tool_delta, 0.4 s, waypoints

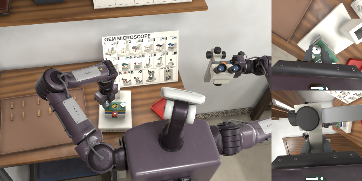R 416 1060 927, -100 0 -2, 0 100 0, 30. L -87 1269 841, 0 100 0, 71 0 71, 23. Base. Camera 1404, 4 81 59, 100 -4 0

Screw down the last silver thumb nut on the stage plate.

R499497500500500500470 L499500499500500487510 B500500500
